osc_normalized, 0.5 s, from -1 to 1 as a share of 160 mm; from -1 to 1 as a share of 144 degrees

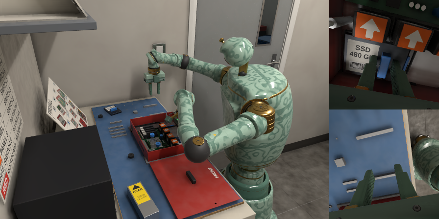R 533 -233 128, -1 -1 -100, -94 -35 1, 35. L 395 114 39, -1 0 -100, 35 -94 0, 24. Base. Camera 503 1087 703, -2 -89 -46, -100 2 1

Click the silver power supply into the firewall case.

[0.000, 0.000, 0.000, 0.000, 0.000, 0.000, 0.37, 0.032, 0.080, 0.264, 0.000, 0.000, -0.018, 0.56, 0.000, 0.000, 0.000]
